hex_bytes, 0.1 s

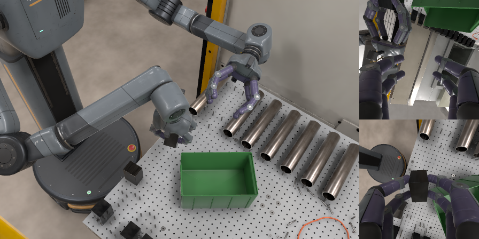R 13 967 595, 5 96 27, 96 3 -29, 35, tips 22 -28 175, 22 27 175, -22 27 175, -22 -27 176. L 165 825 606, -45 18 -88, 88 28 -39, 72, tips 22 46 176, 22 -45 176, -22 -45 176, -22 45 176. Camera 1129, 3 83 55, 100 -3 0

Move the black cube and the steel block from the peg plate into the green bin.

7FC8197AA8148E9840DDA80080080080080080080080080080080080080080080080080080086E800800800800800800800800800800800800
